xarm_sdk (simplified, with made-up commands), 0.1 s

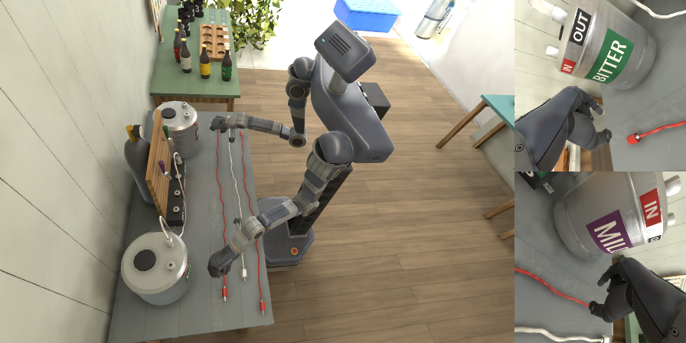R 421 -369 827, 2 -45 -89, 97 -20 13, 19, tips 15 23 124, 15 71 125, 7 44 74, -10 40 66, -22 39 60. L 438 437 873, 3 46 -89, -98 -17 -12, 19, tips 15 -23 125, 15 -71 125, 7 -43 73, -10 -40 66, -22 -39 60. Base. Camera 458 699 1913, -17 -57 -80, -98 12 13
right.set_servo_cartesian([420.9, -368.7, 827.5, 172.0, 25.5, 74.7])
right.set_gripper_position(169)
right.move_thumb(14.9, 23.1, 124.1)
right.move_index(15.1, 70.8, 125.4)
right.move_middle(6.7, 43.7, 74.0)
right.move_ring(-10.0, 40.1, 66.0)
right.move_little(-21.7, 38.9, 59.8)
left.set_servo_cartesian([438.0, 436.7, 873.1, -172.4, 26.2, -77.0])
left.set_gripper_position(172)
left.move_thumb(15.1, -22.7, 124.6)
left.move_index(15.1, -71.2, 125.4)
left.move_middle(6.7, -43.2, 73.5)
left.move_ring(-9.8, -39.9, 66.0)
left.move_little(-21.6, -39.0, 59.6)
base.move(0.0, 0.0, 0.0)

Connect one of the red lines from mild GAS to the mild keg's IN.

right.set_servo_cartesian([418.0, -395.9, 822.8, 175.5, 32.9, 80.4])
right.move_thumb(15.4, 22.8, 124.0)
right.move_index(15.0, 70.4, 125.4)
right.move_middle(6.7, 43.6, 73.6)
right.move_ring(-10.1, 40.2, 65.4)
right.move_little(-21.4, 38.8, 59.8)
left.set_servo_cartesian([429.4, 443.2, 853.4, -176.2, 33.2, -82.3])
left.set_gripper_position(173)
left.move_thumb(15.6, -22.9, 124.4)
left.move_index(15.0, -70.8, 125.4)
left.move_middle(6.6, -43.6, 73.3)
left.move_ring(-9.9, -39.9, 65.9)
left.move_little(-21.4, -38.9, 59.7)
